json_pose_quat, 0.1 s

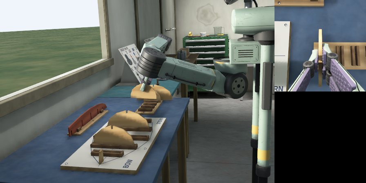R 635 -177 133, 44 -1 -90, -2 -100 0, 5. Base. Camera 252 1395 477, 25 -94 -22, -97 -24 -6
{"arm": {"position": [0.635, -0.177, 0.133], "rotation": [0.004, 0.974, -0.008, 0.228], "gripper": 0.005}, "base": [0.000, 0.000, 0.000]}

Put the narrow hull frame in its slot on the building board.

{"arm": {"position": [0.636, -0.120, 0.134], "rotation": [0.004, 0.971, -0.008, 0.237], "gripper": 0.000}}
